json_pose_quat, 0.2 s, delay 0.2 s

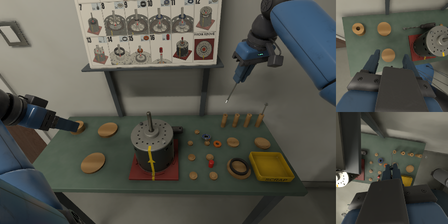R 578 -114 1054, 27 7 -96, 24 -97 0, 9. L 452 444 1010, 53 -22 -82, -39 -92 0, 66. Base. Camera 105 140 1314, 77 -1 -64, -5 -100 -5
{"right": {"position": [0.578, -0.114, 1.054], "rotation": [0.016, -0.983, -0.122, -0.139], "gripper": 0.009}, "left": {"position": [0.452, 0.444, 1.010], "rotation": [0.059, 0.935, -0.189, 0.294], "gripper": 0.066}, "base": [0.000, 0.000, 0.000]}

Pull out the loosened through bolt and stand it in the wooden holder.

{"right": {"position": [0.609, -0.197, 1.026], "rotation": [0.003, -0.997, -0.011, -0.078], "gripper": 0.000}, "left": {"position": [0.453, 0.444, 1.010]}}
